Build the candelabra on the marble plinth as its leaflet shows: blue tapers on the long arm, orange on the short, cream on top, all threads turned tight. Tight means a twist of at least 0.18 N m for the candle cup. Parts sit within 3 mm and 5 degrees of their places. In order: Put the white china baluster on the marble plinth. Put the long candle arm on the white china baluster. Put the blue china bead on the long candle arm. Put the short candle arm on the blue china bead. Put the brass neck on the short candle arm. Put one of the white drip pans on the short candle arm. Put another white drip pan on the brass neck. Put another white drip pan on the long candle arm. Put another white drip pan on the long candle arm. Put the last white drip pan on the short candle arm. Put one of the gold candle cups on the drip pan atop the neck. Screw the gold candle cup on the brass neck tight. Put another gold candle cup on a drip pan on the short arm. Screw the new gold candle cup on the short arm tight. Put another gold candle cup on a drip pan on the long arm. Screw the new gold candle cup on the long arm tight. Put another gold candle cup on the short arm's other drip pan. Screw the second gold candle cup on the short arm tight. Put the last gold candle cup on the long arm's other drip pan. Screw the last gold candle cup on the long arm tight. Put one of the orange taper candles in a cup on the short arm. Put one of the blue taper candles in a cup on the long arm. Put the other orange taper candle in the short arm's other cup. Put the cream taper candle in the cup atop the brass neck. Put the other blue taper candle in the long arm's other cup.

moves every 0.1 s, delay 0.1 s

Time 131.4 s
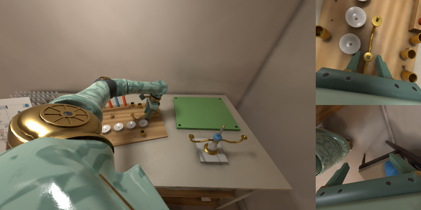C541 R611658191500600499597500475110e545618168 L480637381458590490479501598042e447564347 E550541

hold
L500500499501500500474
hold
hold
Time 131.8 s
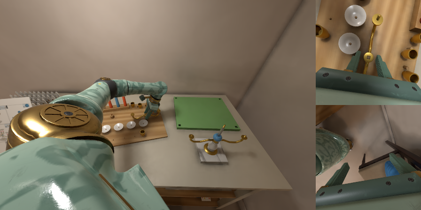C541 R611658191500600499597500475110e545618168 L480638381459591491479500598025e447564347 E550541

hold
L499497500
L499488500
L501477499
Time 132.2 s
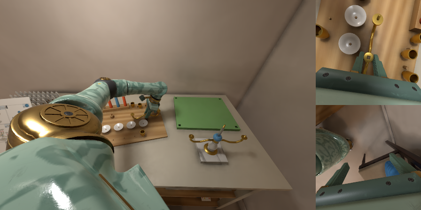C541 R611658191500600499597500475110e545618168 L480636381459591491479500598025e446563347 E550541

L507469492499505500500
L515465483499511500500
L523465476500515501500
L529467471500517501500
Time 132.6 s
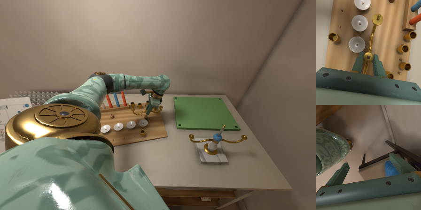C541 R611658191500600499597500475110e545618168 L486622375458591498493499600025e444558348 E550541

L531471470499519500500
L532474470499519500500
L532476472499519501500
L531478473499519501500
